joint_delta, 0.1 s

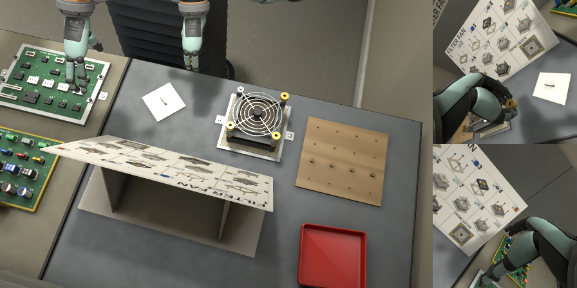R joints 121 25 -119 104 -126 59 -81, 461 15 245, 0 0 -100, 100 0 0, 81, tips 13 -10 103, 18 89 104, 3 90 105. L joints 6 28 -37 139 43 -135 109, 319 178 129, 1 1 -100, -95 -30 -1, 15, tips 13 -25 104, 20 -53 105, 5 -51 106. Torso joints 376. Base. Camera 843 374 933, -38 -10 -92, -25 97 0

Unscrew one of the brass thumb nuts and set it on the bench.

R501501500501501500499500 L580581405508525689334485t500497499i500502499m500502500 T499 B500500500
